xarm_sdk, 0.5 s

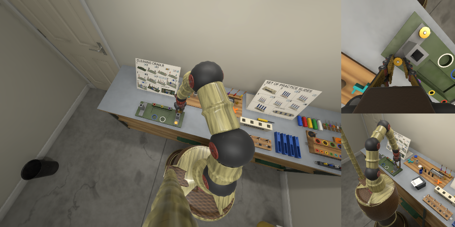R 463 270 48, 0 0 -100, -71 71 0, 27. Base. Camera 35 216 1015, 37 12 -92, 31 -95 0
arm.set_servo_cartesian([462.6, 270.4, 47.8, -179.9, 0.1, -135.1])
arm.set_gripper_position(171)
base.move(0.0, 0.0, 0.0)

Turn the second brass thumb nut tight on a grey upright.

arm.set_servo_cartesian([460.8, 269.3, 47.8, -180.1, -0.3, -124.5])
arm.set_gripper_position(209)
base.move(0.0, -0.1, 0.0)
